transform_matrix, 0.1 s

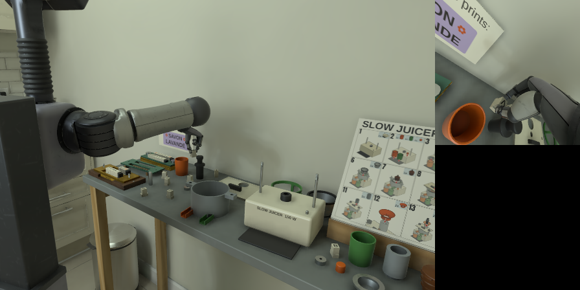R 602 -193 945, 0 0 -100, 78 -63 0, 6, tips 13 26 104, 13 51 105, 6 37 53, -8 35 48. Base. Camera -548 -673 1331, 91 30 -28, 32 -95 2
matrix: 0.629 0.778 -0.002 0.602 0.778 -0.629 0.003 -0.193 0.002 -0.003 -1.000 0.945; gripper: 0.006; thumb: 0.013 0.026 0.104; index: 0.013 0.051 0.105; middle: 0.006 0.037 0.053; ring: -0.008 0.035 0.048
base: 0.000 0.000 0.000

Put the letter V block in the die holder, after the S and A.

matrix: 0.341 0.940 -0.003 0.589 0.940 -0.341 0.003 -0.177 0.002 -0.004 -1.000 0.964; gripper: 0.000; thumb: 0.014 0.040 0.099; index: 0.015 0.038 0.100; middle: 0.006 0.038 0.053; ring: -0.008 0.036 0.048
